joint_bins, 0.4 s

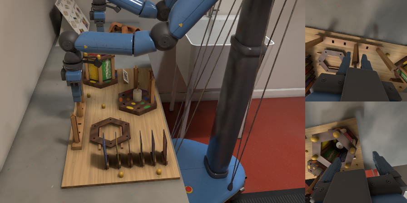R joints 5 17 98 0 -114 -5, 522 -254 216, 0 0 -100, 0 -100 0, 94. L joints -7 30 61 0 -91 7, 606 151 130, 0 0 -100, 0 -100 0, 32. Torso joints 816. Base. Camera 457 1041 726, -13 -81 -58, -99 13 4

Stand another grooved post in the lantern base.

128 128 128 128 128 128 255 128 131 106 129 147 128 1 128 128 128 128
